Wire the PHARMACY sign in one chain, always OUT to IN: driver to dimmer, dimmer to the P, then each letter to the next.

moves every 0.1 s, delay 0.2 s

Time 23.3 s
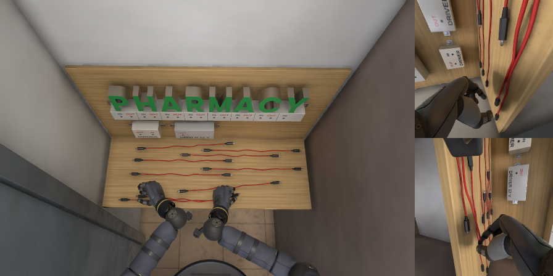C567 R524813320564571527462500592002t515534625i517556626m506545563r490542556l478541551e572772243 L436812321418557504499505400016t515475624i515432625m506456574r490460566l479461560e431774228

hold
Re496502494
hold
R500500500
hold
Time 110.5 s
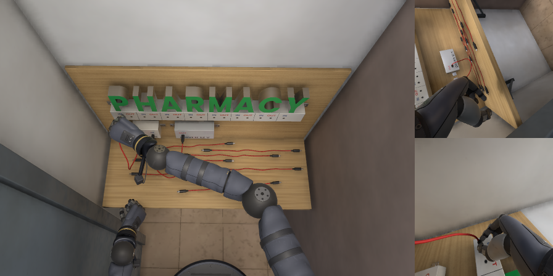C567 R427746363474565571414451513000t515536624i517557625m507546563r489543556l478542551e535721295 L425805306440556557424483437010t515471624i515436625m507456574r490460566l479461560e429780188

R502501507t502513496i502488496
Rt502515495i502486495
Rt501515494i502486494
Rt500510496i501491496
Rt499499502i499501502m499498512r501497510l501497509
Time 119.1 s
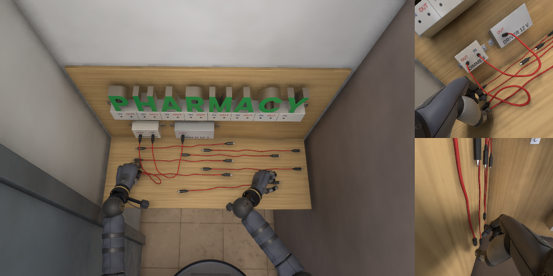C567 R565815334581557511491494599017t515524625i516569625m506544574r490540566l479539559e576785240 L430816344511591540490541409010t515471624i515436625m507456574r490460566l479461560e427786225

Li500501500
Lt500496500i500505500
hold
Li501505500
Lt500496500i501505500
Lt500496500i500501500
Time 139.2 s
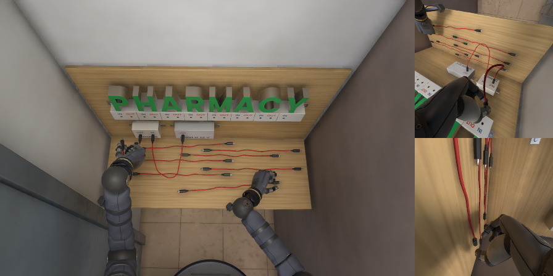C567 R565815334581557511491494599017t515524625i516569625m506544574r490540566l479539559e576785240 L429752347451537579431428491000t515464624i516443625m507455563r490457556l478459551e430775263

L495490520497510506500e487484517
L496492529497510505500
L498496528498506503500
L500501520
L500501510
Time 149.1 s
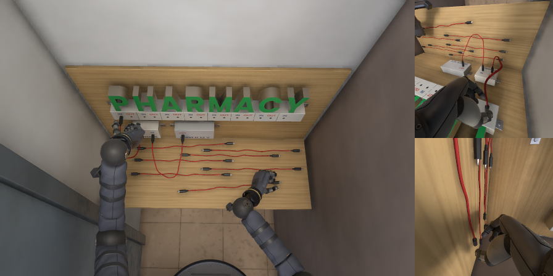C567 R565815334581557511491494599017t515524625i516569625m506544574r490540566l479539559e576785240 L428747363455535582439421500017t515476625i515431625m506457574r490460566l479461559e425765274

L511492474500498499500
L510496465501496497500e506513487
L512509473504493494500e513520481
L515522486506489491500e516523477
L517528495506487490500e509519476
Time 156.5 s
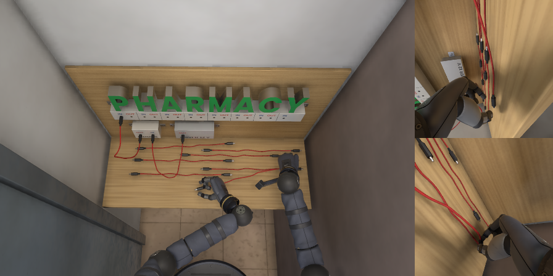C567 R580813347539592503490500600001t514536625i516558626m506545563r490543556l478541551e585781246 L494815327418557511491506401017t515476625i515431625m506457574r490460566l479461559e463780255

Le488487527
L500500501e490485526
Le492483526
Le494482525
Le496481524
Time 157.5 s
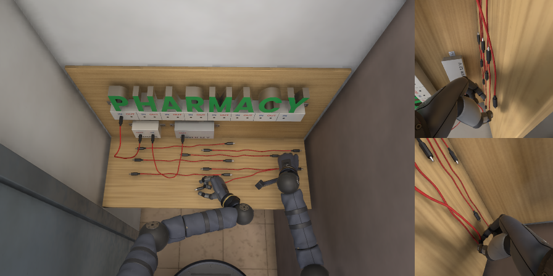C567 R580813347539592503490500600001t514536625i516558626m506545563r490543556l478541551e585781246 L494813329418557507496507400017t515476625i515431625m506457574r490460566l479461559e460765277

L500505501500498500500
L500505500500498500500
Rt501510497i502489496 L500505500500498500500
R500500500 L500503500
L500501500
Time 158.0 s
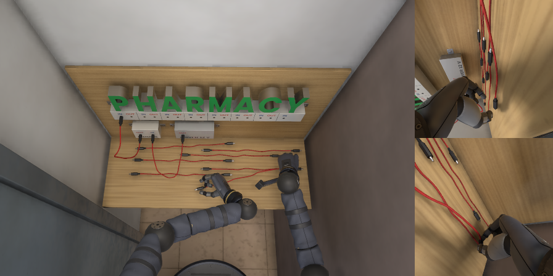C567 R580813347539592503490500600001t514536625i516558626m506545563r490543556l478541551e585781246 L495815329418557502502506400017t515476625i515431625m506457574r490460566l479461559e463765276

hold
hold
L500507500t500494500i500504500
L500513500500499500500
L500512500t500494500i500504500
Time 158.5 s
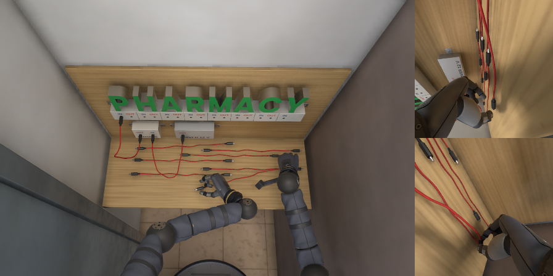C567 R580813347539592503490500600001t514536625i516558626m506545563r490543556l478541551e585781246 L495816329418557502502506400016t515475625i515431625m506457574r490460566l479461559e464766275

L500509500t500495500i500505500
Lt500495500
Lt502495500i500505500
L499502500t502494500i500505500
Lt502493500i500505500
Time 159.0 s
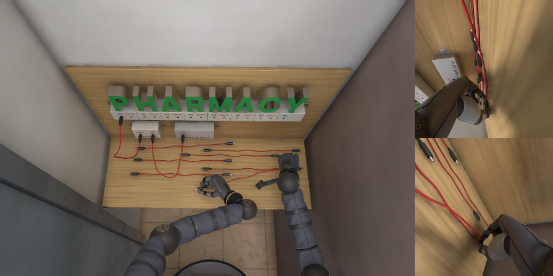C567 R580813347539592503490500600001t514536625i516558626m506545563r490543556l478541551e585781246 L495820329418557501503506400005t513467625i516438626m506457574r490460566l479461559e466766274

Lt503493500i501506500
Lt503497499i501503499
Lt503493497i501508497m500500499r500499499l500500499
Lt503488495i502513495m500500497r500500497l501500497
Lt503485495i502515495
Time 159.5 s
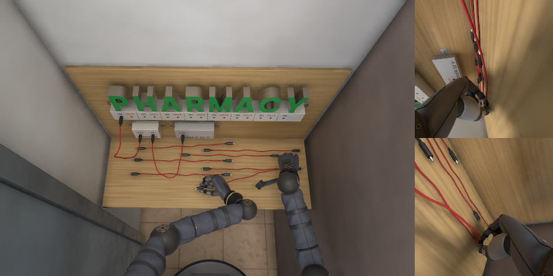C567 R580813347539592503490500600001t514536625i516558626m506545563r490543556l478541551e585781246 L495820329418557501503506400001t513464625i515440626m506457574r490460566l479461559e466766274

Lt503487496m500500497r500500497
R499500500 L500500498t503485495i503517494m500500497r500500497l501500498
R493499499499497499500 L499494494t503483494i503519493m500500497l500500498
R485497497497493498500 L498485491499501500500t503482493i503519492m500500497r500500497l500500498
R476496496495489497500 L492476493497505502500t502487496i502513495m500500497r500500497l500500498
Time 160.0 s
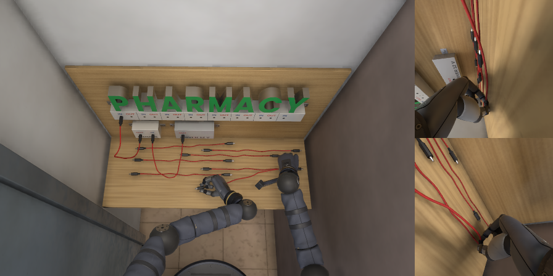C567 R579813347539592503488501599001t514536625i516558626m506545563r490543556l478541551e585781246 L495819328418557501503506400000t513463624i516441626m506456570r490460561l479461555e465767274

R469495495494487496500 L485471495495510505500t502492497i501508497m500500497l500499498
R464494494493485495500 L480472499494513506500t503490497i502509497m500500497r500499498l500499498
R463494493493484495500 L479475503493515506500t503488496i502511496m500500497l500499498
R463494493495483495500 L479476505493515507500t503486496i502512496m500500497r500499499e463485514
R463494492495483495500 L479476505493515507500t503490497i501508497m500499498r500499499l500499499
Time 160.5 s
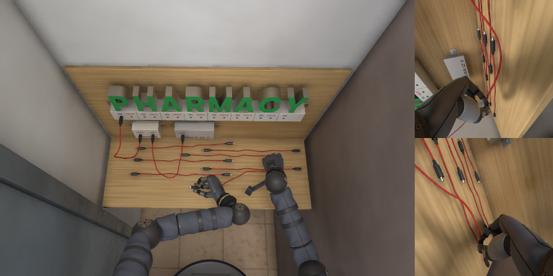C567 R562810344545589504465514593001t514536625i516558626m506545563r490543556l478541551e582780250 L487805327415551513483497401000t513464624i516442625m507456565r490460558l478460552e448764279

R462493491496483495500 L479476506493515507500i501508498m500499498l500499499
R462492491498484496500i501490497 L479477508493515507500m500499499r499499499
R466493492499485496500 L482480508493513506500r499499499
R472493493500487497500 L485483507494511505500
R481496495500491498500 L490488505496508503500
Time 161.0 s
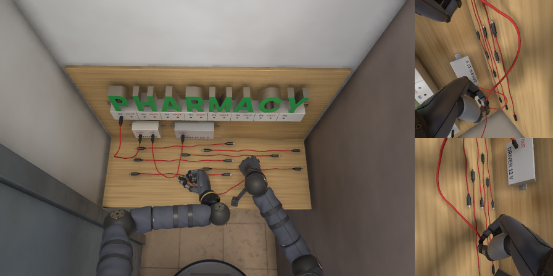C567 R543806340551585514440523577001t513536625i516558626m506545563r490543556l478541551e578779254 L476792331415543531458481411000t513463624i516441626m507455563r490458556l478459551e430755285

R488498496500494499500 L493492504498505502500
R494498498 L497496502
R498499499500499500500
hold
hold
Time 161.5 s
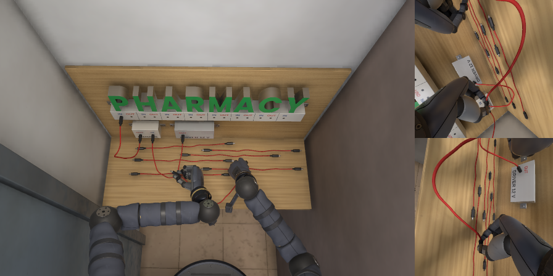C567 R536805338551584520433524570001t513536625i516558626m506545563r490543556l478541551e577779254 L473788333417542536452476416000t513463624i516441626m507455563r490458556l478458551e424751285

Le500505496
Le501519486
R500500500 Le503530477
Li501510496r500499500e505533473
L500500500500501500500t502488497i501512496e508532472
Lt502486496i502513495e511531471
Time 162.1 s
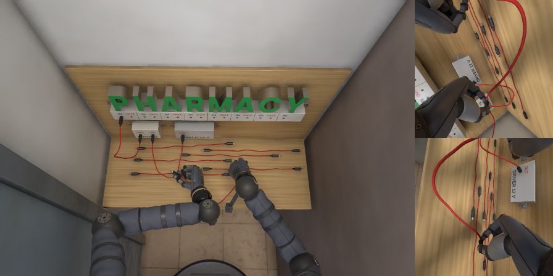C567 R536805339551584520433524570001t513536625i516558626m506545563r490543556l478541551e577779254 L473788333417542536452476416000t513463624i516441626m507455563r490458556l478458551e425762277

Lt503484495i503515495e515529469
Lt504482494i503516494e518527468
Lt504481493i503518493e521525468
Le525524467
L500501499500500500500e528521466
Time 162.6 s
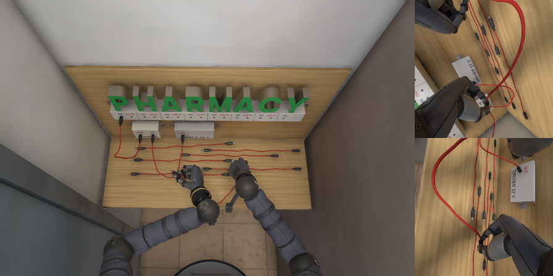C567 R536805339551584520433524570001t513536625i516558626m506545563r490543556l478541551e577779254 L473788333417542536451476416000t513463625i517442625m507455563r490457556l478458551e434777260

Le523514474
Lt504483494i502516494r500499499
Lt503488496i501511496
L500500501500500501500t503491497i501508497
hold
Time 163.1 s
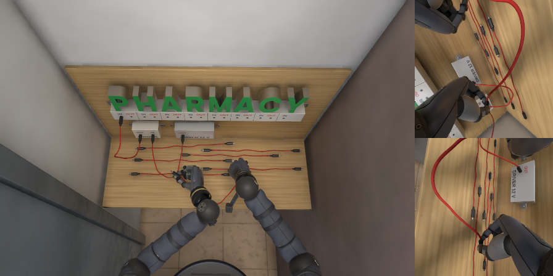C567 R537805338551584520433524570001t513536625i516558626m506545563r490543556l478541551e577779254 L473788333417542536451476416000t513463624i516442625m507455563r490457556l478458551e442783250

hold
hold
R495498498501498499500 L497496501499502500500
R488497497502495499500 L494491503498505501500
R482496495502492498500 L491488506497508503500
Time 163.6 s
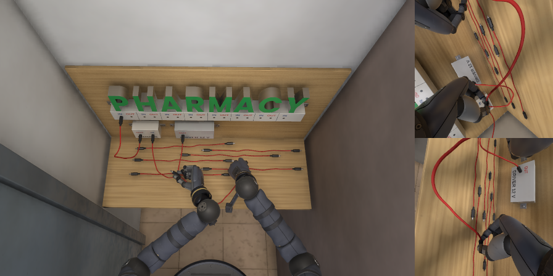C567 R536805338551584520433524570001t513536625i516558626m506545563r490543556l478541551e576779254 L473788333416541536451475416001t513464624i516442625m507455563r490457556l478458551e442783250

R478494493503489498500 L488486508496510504500
R472491492505487498500 L484482511494512505500
R469489492507485498500 L482480513493514506500
R470488494507486500500e500498504 L483481512494513505500
R474488497506489501500e506493510 L486483510495511504500
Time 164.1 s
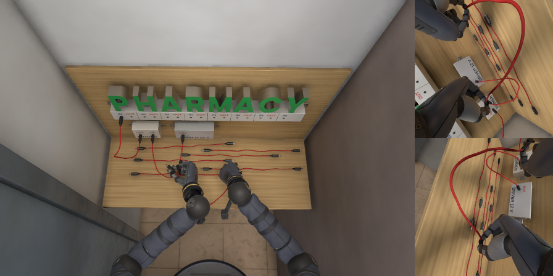C567 R524801336549580535422522558001t513536625i516558626m506545563r490543556l478541551e575779254 L467780338421539548439465429001t513464624i516442625m507455563r490457556l478458551e432780255

R481490499505492501500e506493510 L490487507496509503500
R488494500503495501500 L494492505498506503500
R495497500502497501500 L496496502
hold
L500500500499500500500
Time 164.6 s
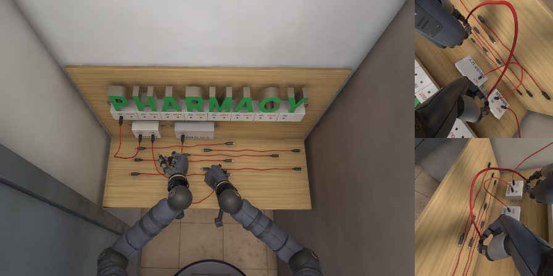C567 R513796335541576550413517546001t513536625i516558626m506545563r490543556l478541551e576777258 L461773343427537558431456442001t513464624i516442625m507455563r490457556l478458551e425776258

hold
hold
hold
hold
Le507505495
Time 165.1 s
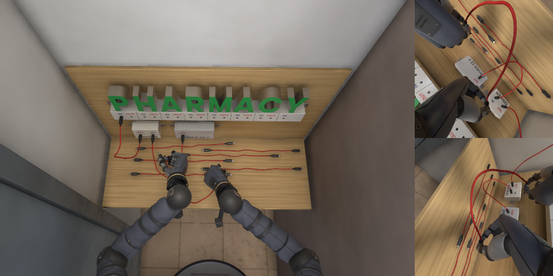C567 R513796335541576551412516545001t513536625i516558626m506545563r490543556l478541551e577777258 L461773343427538558431455443001t513464624i516442625m507455563r490457556l478458551e425776259

Le519513487
Le528516482
Le532516481
Le534514481
L500501499500500500500e533511482
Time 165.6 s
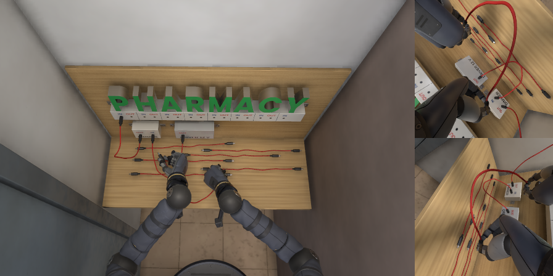C567 R513796335541576551412516546001t513536625i516558626m506545563r490543556l478541551e577777258 L461773343428538558431455443001t513464624i516442625m507455563r490457556l478458551e436781252

Le521505489
hold
hold
R498500500 L500499501
R494497501501498501500 L497496502500503501500
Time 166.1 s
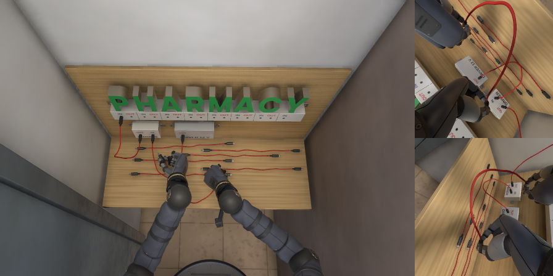C567 R513796335541576551412516545001t513536625i516558626m506545563r490543556l478541551e576777258 L461773342427538558431455443001t513464624i516442625m507455563r490457556l478458551e445784247

R489493502503496502500 L494493503498505502500e483496510
R483489502504494503500 L490489505497508503500e472491517
R478486504506492503500 L487486507496510504500e466486521
R472481507508490505500 L482482508494512505500t502490497e462482523
R468477510509488507500t500510497 L480479508493514505500e466481521
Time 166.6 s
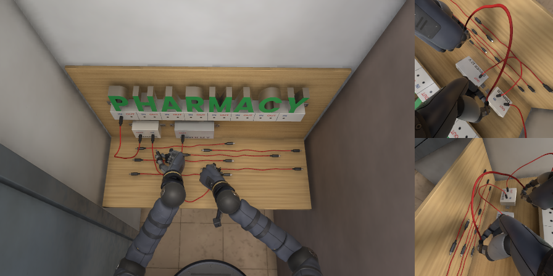C567 R506792337533574559408510539001t513536625i516558626m506545563r490543556l478541551e575777259 L458769345433537564428450452001t513464624i516442625m507455563r490457556l478458551e434781254

R471477510508489507500 L481479507494513505500
R476480510507491507500t500511497i502489497 L484482505495511505500
R482486508505494506500t501510497i502490497 L488487503496509503500
R489491505503496504500 L492492502497506502500
R495495502 L496496501
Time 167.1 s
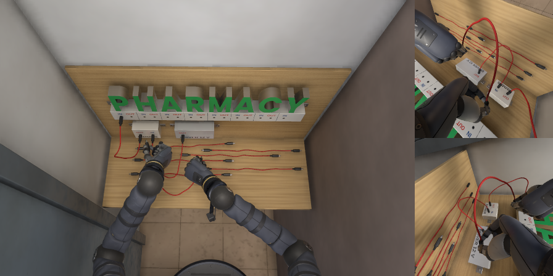C567 R491781342513568572403495522000t512536624i516558626m506545563r490543556l478541551e571774264 L449759349444538574425440475000t513464624i516442625m507455563r490457556l478458551e421772262

R499498501501499501500
hold
hold
hold
hold
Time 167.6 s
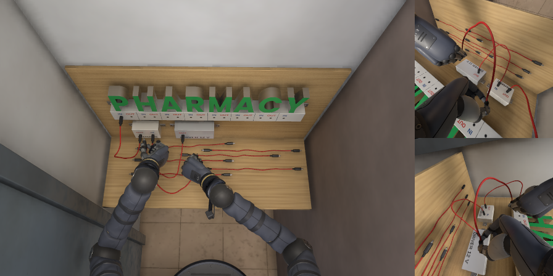C567 R489780343510567574402493520000t512536624i516558626m506545563r490543556l478541551e571774265 L448758349446539574425438477000t513464624i516442625m507455563r490457556l478458551e420772263

Le508504498
Rt503510497 Le521510496
Le531514495
Le535513495
Le536511495
Le537509495
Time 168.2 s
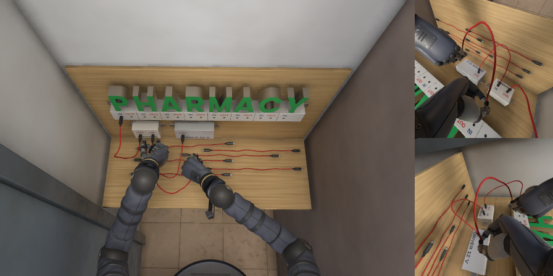C567 R489780343510567574402493520000t513536625i516558626m506545563r490543556l478541551e571774265 L448758349446539575425439477000t513464624i516442625m507455563r490457556l478458551e432776261

L501500499e528506496
L501500499e513502498
hold
L499500500
hold
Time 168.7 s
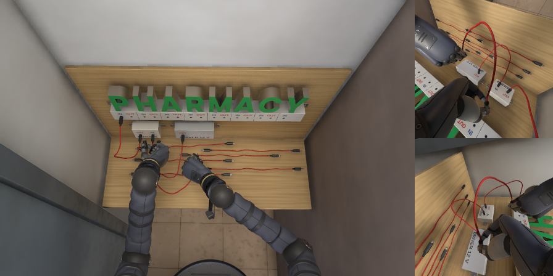C567 R489779343510567574402493520000t513536625i516558626m506545563r490543556l478541551e571774265 L448758349445538574425438477000t513464624i516442625m507455563r490457556l478458551e443779259

hold
R499499500 L500499500500501500500
R495496502501499501500 L497496500499503501500
R490492505503497503500 L493492501497505502500e483493510
R485487508504495505500 L488488502496508503500e472488514
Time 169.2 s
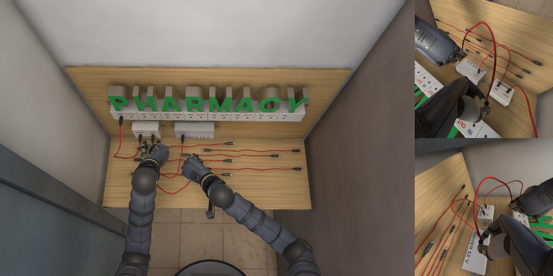C567 R489779343510567574402492520000t513536625i516558626m506545563r490543556l478541551e571774265 L448758349446538575425438478000t513464624i516442625m507455563r490457556l478458551e442779260

R480483511505493506500 L485485502496510504500e465484516
R477480514506492507500 L481482503495512505500e463479518
R476479514507492508500 L479480506493514506500e469476520
R481482512506493507500 L481482516494512505500
R486487509504495506500 L487489524496509503500
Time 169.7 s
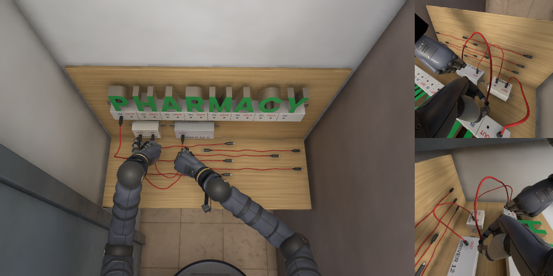C567 R479771349495560580402481508000t513536625i516558626m506545563r490543556l478541551e568770271 L440751350457541580428431496000t513464624i516442625m507455563r490457556l478458551e425769269

R493493505t503510497 L494496524498505502500
L499500518
L501501509500500500500
L501500502
hold
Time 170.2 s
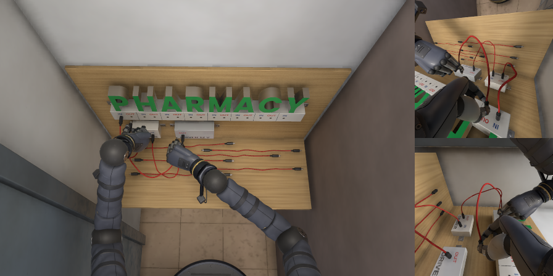C567 R473766353486556582403474501001t514536625i516558626m506545563r490543556l478541551e567768273 L436747361464544582431428508000t513464624i516442625m507455563r490457556l478458551e423762275

hold
hold
L500500502501499500500t503489497i502509497
L501499505501498500500t503488496i502510497
L501499505501497500500
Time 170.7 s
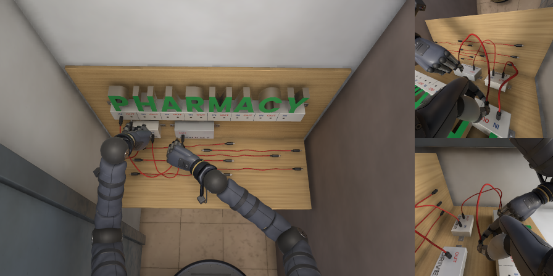C567 R473766352486556582403474501001t514536625i516558626m506545563r490543556l478541551e567768273 L436747361464543582431428507000t513464624i516442625m507455563r490457556l478458551e423762275

L501499504501497500500
L500500504i501511496
L500500505
L500500505
L500500504
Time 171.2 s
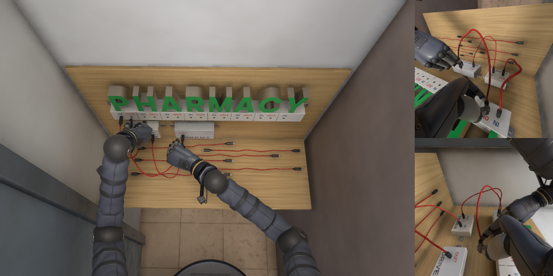C567 R473766352486556582403474501001t514536625i516558626m506545563r490543556l478541551e567768273 L436747364461543581431428504000t513463624i516441625m507455563r490457556l478458551e424761277

L500500504t502486495i502513495
Lt502484494i502516494
Lt502482493i503518493
Lt503479492i504520492
Lt503476490i504523490
